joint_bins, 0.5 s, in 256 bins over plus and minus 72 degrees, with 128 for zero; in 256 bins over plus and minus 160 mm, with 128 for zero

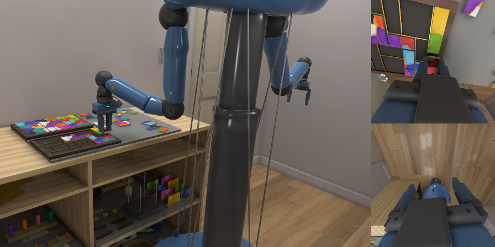R joints 52 30 84 0 -114 0, 403 -624 131, 0 0 -100, -78 -62 0, 94. L joints 64 -8 122 0 -113 -35, 210 475 56, 1 0 -100, 48 -88 1, 28. Torso joints 727. Base. Camera -1180 497 532, 92 -26 -30, -25 -97 6

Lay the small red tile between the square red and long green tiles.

128 128 128 128 128 128 255 129 128 126 128 130 127 59 128 128 128 128
